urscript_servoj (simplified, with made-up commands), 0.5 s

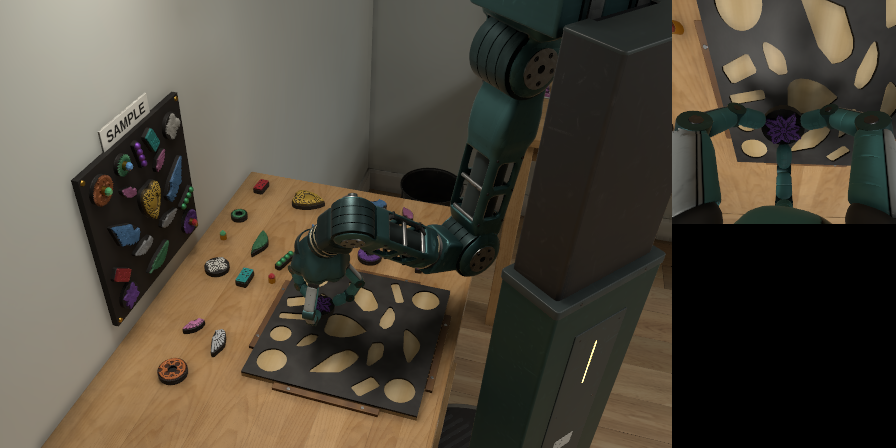R joints -85 1 127 -41 -108 -126, 176 282 65, 2 1 -100, -98 -20 -2, 44, tips 0 -32 137, 26 15 136, -25 15 136. Torso joints 670. Base. Camera -559 722 906, 67 -43 -61, -54 -84 0
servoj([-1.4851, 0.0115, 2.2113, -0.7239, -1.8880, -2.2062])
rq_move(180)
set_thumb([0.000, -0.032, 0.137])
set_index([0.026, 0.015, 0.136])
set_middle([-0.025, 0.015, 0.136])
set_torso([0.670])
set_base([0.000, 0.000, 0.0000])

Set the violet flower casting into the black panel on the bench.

servoj([-1.6432, -0.0896, 2.3258, -0.7571, -1.9655, -2.1471])
rq_move(206)
set_thumb([0.000, -0.027, 0.135])
set_index([0.018, 0.010, 0.132])
set_middle([-0.017, 0.010, 0.132])
